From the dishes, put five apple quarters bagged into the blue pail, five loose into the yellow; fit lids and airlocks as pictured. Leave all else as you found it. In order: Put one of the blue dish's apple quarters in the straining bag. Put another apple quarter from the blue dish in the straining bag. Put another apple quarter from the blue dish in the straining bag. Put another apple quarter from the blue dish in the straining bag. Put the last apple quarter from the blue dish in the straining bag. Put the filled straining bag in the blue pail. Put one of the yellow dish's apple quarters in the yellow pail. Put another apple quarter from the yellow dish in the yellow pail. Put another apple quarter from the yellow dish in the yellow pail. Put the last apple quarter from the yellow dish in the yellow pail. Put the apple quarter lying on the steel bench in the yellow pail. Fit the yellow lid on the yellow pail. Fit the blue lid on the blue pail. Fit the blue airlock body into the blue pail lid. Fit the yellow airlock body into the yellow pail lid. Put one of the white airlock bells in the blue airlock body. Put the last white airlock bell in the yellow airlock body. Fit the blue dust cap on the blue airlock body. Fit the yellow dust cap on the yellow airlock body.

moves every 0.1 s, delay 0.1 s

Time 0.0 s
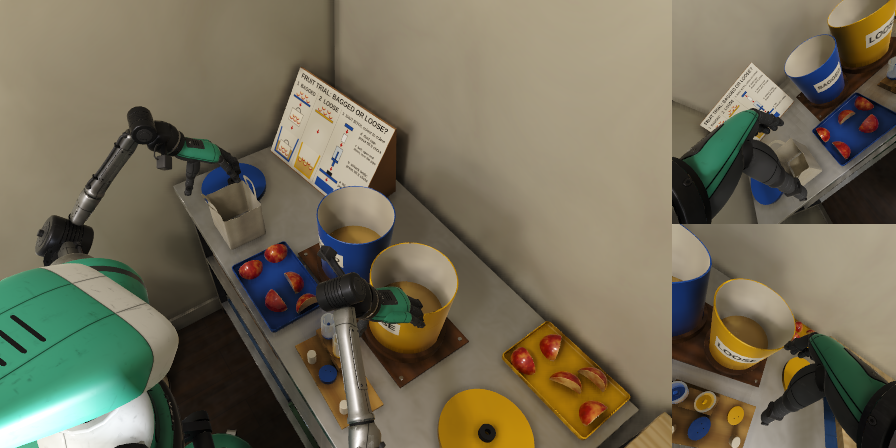C549 R524719373500600500591500540096t515488623i521606624m504606625r487607622l472604602e507695280 L427706458501600500409501459096t515512623i521394624m504394625r487393622l472396602e350714421

hold
R484499510506499510500
R458498526516498526500
R440492536522498537500
R435483536523500542500
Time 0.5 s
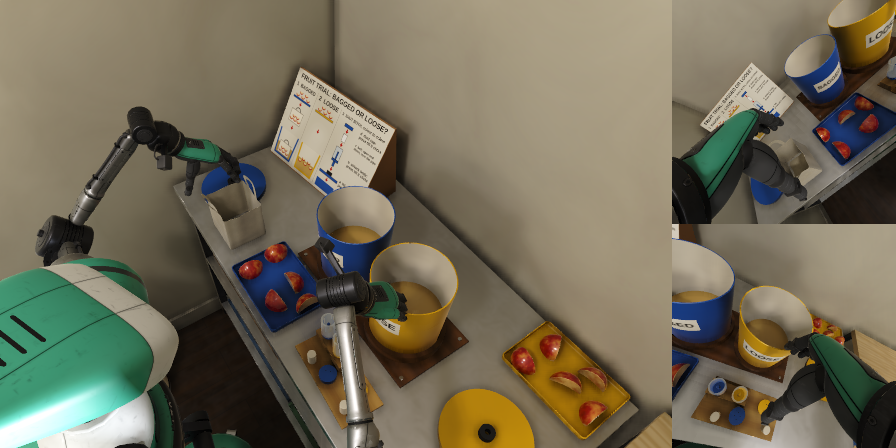C549 R512718380476596514589516543096t515488623i521606624m504606625r487607622l472604602e507698282 L427706458501600500409501459096t515512623i521394624m504394625r487393622l472396602e350714421

R437471531521503545500
R440460527519505548500e492519512
R447451522517507549500e496507506
R455444519514508550500e499501502
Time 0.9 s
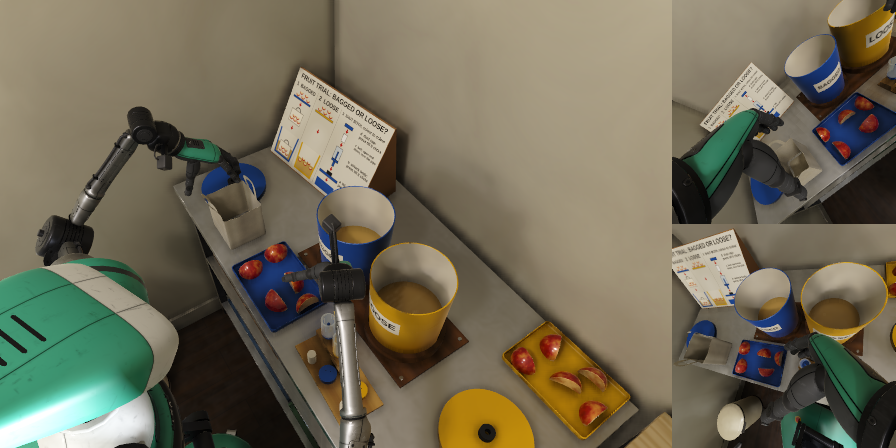C549 R484704394427555539568554550096t515488623i521606624m504606625r487607622l472604602e503708288 L427706458500600500409501459096t515512623i521394624m504394625r487393622l472396602e350715421

R466437516511509551500e500498501
R476435513508509553500e500499502
R488434511506510553500e498501503
R498434509504510553500e496505505
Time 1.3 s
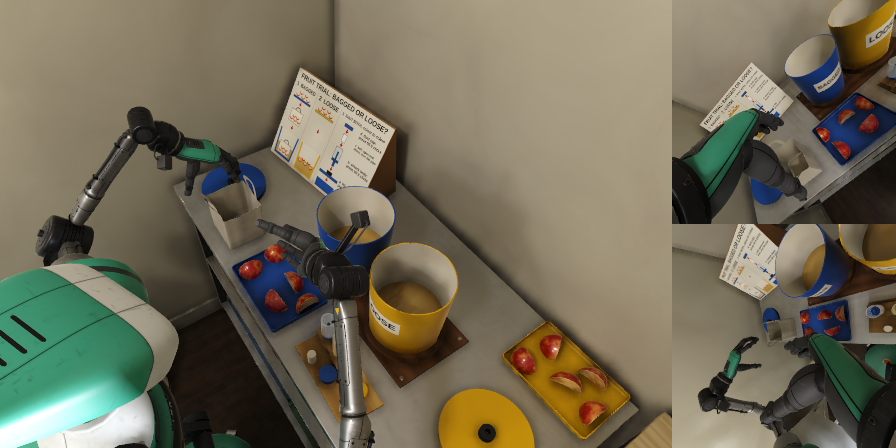C549 R470676401416489554523582553096t515488623i521606624m504606625r487607622l472604602e503707289 L427706458501600500409501459096t515512623i521394624m504394625r487393622l472396602e350715421

R508438507502509553500e499501502
R517443507500508553500
R526449506498508553500
R532456506497507552500
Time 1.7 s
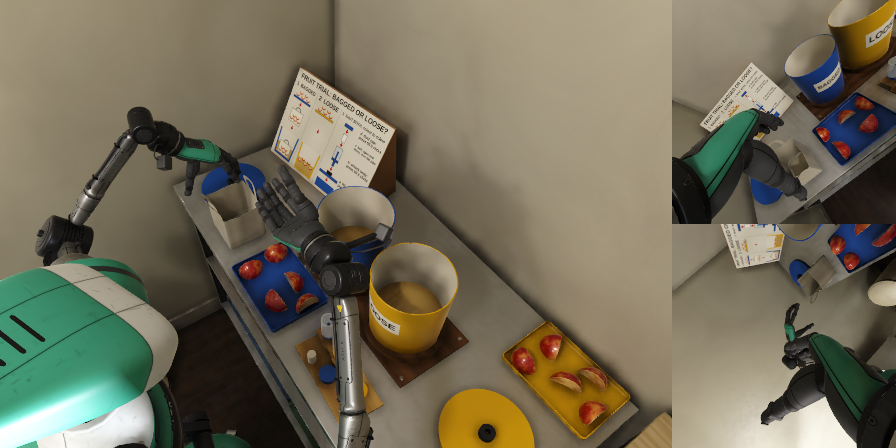C549 R476649404454437563467578554096t515488623i521606624m504606625r487607622l472604602e502707291 L427706458501600500409501459096t515512623i521394624m504394625r487393622l472396602e349714421

R536465505497507551500
R540472504496507551500
R541481503495506549500
R539488502496505546500
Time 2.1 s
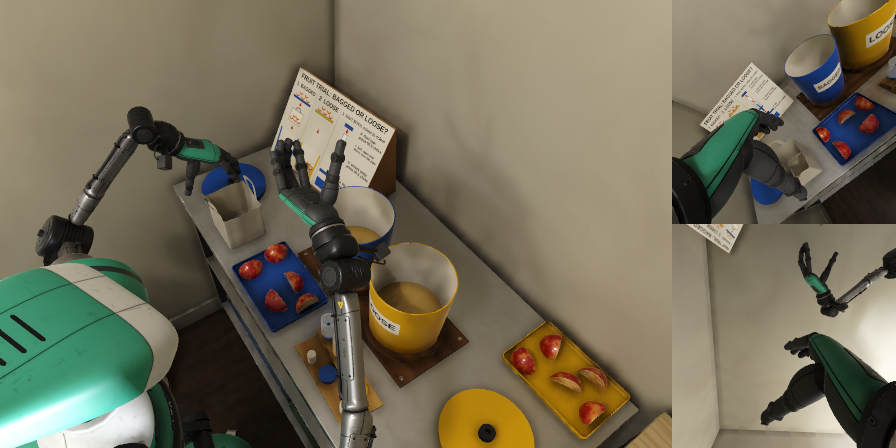C549 R493634407513429570427541555096t515488623i521606624m504606625r487607622l472604602e503704290 L427706458501600500409501459096t515512623i521394624m504394625r487393622l472396602e350714421

R537495501496505544500
R538501499496506544500e504416466
R541506497495507544500e494424474
R540513497494508544500e489443485 Le500500500
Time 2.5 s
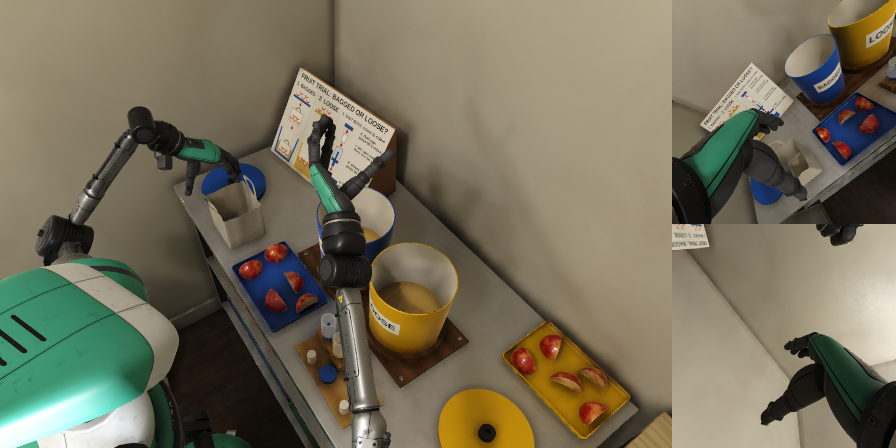C549 R510635409555458572419494559096t515488623i521606624m504606625r487607622l472604602e507679279 L427706458501600500409501459096t515512623i521394624m504394625r487393622l472396602e350714421

R535517496495509543500e486453491
R531522494495509542500e486462493
R526523492495510541500e484464495
R521526490496511540500e483466497
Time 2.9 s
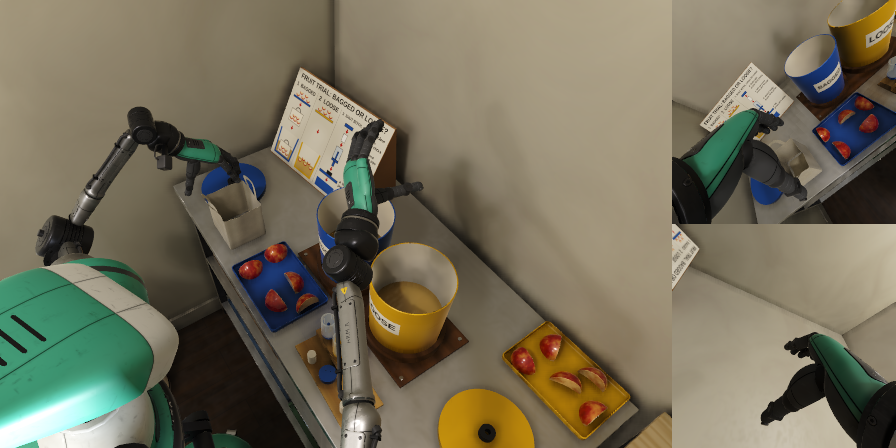C549 R525644407575505566443455569096t515488623i521606624m504606625r487607622l472604602e503659274 L427706458500600500409500459096t515512623i521394624m504394625r487393622l472396602e350715421

R517527489496512538500e482468499
R514527487496512536500e482472500
R511527485496513535500e483476500
R509526483497515533500e485480500
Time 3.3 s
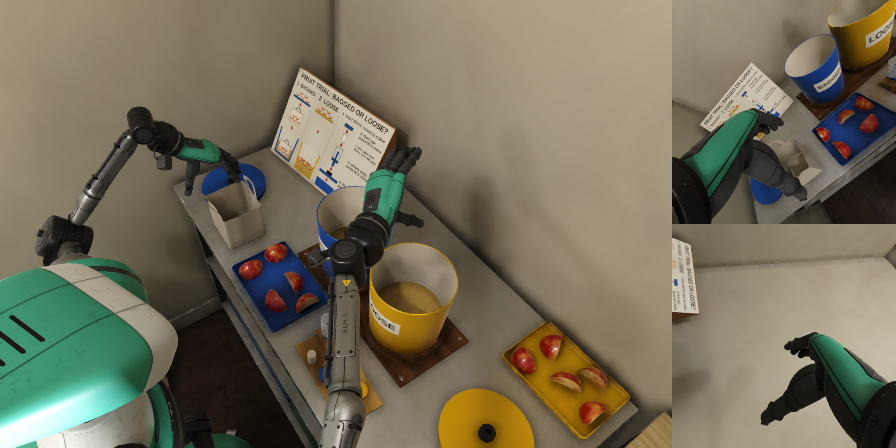C549 R532657402570549552486439578096t515488623i521606624m504606625r487607622l472604602e496647273 L426706458501600500409501459096t515512623i521394624m504394625r487393622l472396602e350714421

R506525481497517531500e488485501
R503525479497518530500e492490500
R502523477497519528500e495494499
R501521475497520526500e497496499
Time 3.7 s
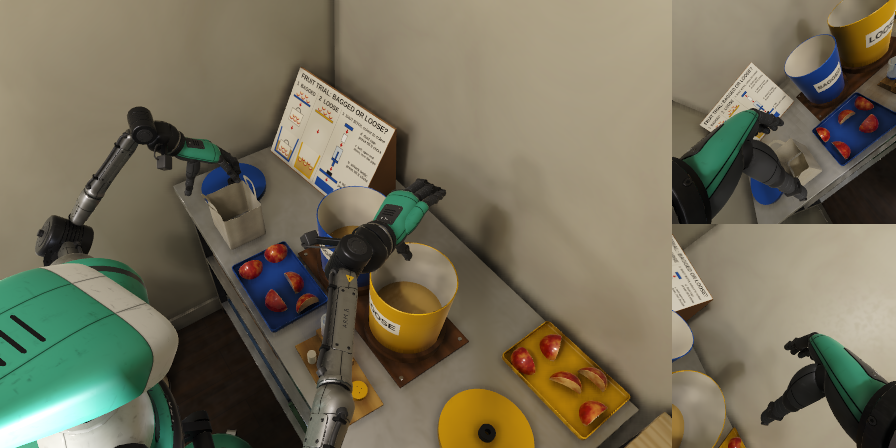C549 R534669393551579534532446578096t515488623i521606624m504606625r487607622l472604602e492641273 L427706458501600500409501459096t515512623i521394624m504394625r487393622l472396602e350714421

R500520474497521525500e498498499
R498516472497523523500
R497514471497524521500
R496512470497525518500
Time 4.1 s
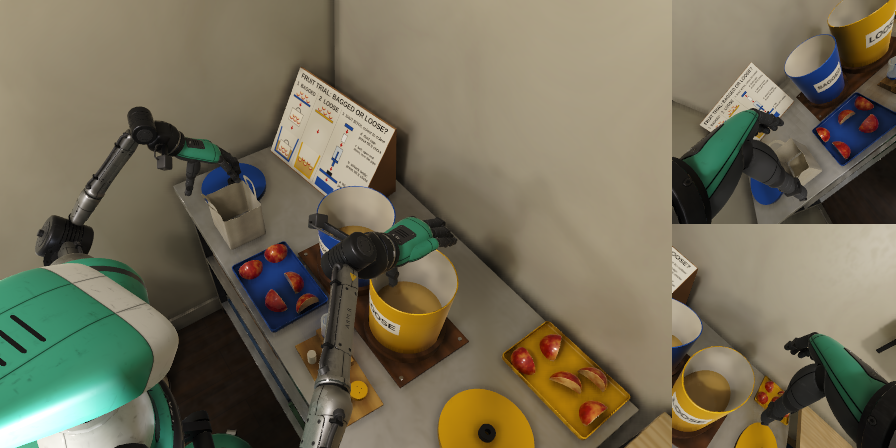C549 R533677381528594518570467563096t515488623i521606624m504606625r487607622l472604602e491640272 L427706458501600500409500459096t515512623i521394624m504394625r487393622l472396602e349714421

R496510469496525516500
R495507468496526515500e493493501
R494505467496527513500e492492501
R493503466495528511500e492492501
